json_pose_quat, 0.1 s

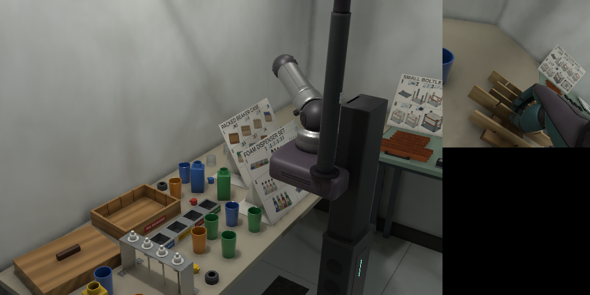R 348 -580 76, 1 -12 -99, 8 -99 12, 0, tips 15 40 124, 24 54 125, 6 54 125, -10 40 61, -21 40 55. Base. Camera -637 1313 1026, 59 -69 -43, -76 -65 0
{"arm": {"position": [0.348, -0.580, 0.076], "rotation": [0.062, 0.997, 0.042, 0.001], "gripper": 0.000, "thumb": [0.015, 0.040, 0.124], "index": [0.024, 0.054, 0.125], "middle": [0.006, 0.054, 0.125], "ring": [-0.010, 0.040, 0.061], "little": [-0.021, 0.040, 0.055]}, "base": [0.000, 0.000, 0.000]}

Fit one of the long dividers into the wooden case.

{"arm": {"position": [0.349, -0.577, 0.138], "rotation": [0.062, 0.997, 0.041, 0.002], "thumb": [0.017, 0.056, 0.118], "index": [0.022, 0.045, 0.122], "middle": [0.005, 0.045, 0.121], "ring": [-0.010, 0.040, 0.059], "little": [-0.021, 0.039, 0.054]}}
